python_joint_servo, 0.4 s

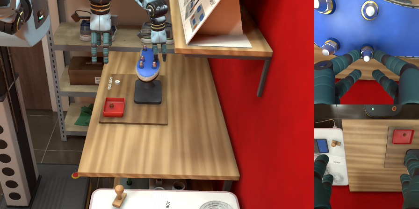R joints -18 137 32 128 -50 68 141, 359 -200 418, 0 0 -100, 0 100 0, 112, tips 19 -66 131, 19 66 131, -19 66 131, -19 -66 131. L joints 93 24 -111 75 -87 68 143, 570 126 235, 10 0 -99, -4 100 0, 17, tips 18 17 131, 19 -16 131, -19 -16 131, -19 17 131. Torso joints 813. Base. Camera 496 -1264 940, 4 82 -57, 100 -2 5
right.servo_j([-0.313, 2.390, 0.556, 2.239, -0.875, 1.193, 2.466])
right.gripper.move(0.112)
right.move_thumb(0.019, -0.066, 0.131)
right.move_index(0.019, 0.066, 0.131)
right.move_middle(-0.019, 0.066, 0.131)
right.move_ring(-0.019, -0.066, 0.131)
left.servo_j([1.629, 0.422, -1.940, 1.302, -1.510, 1.188, 2.490])
left.gripper.move(0.017)
left.move_thumb(0.018, 0.017, 0.131)
left.move_index(0.019, -0.016, 0.131)
left.move_middle(-0.019, -0.016, 0.131)
left.move_ring(-0.019, 0.017, 0.131)
torso.move(0.813)
base.move(0.000, 0.000, 0.000)

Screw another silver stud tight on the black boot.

left.servo_j([1.611, 0.434, -1.913, 1.307, -1.501, 1.178, 2.088])
left.gripper.move(0.000)
left.move_thumb(0.019, 0.012, 0.130)
left.move_index(0.019, -0.009, 0.130)
left.move_middle(-0.019, -0.010, 0.130)
left.move_ring(-0.019, 0.011, 0.130)
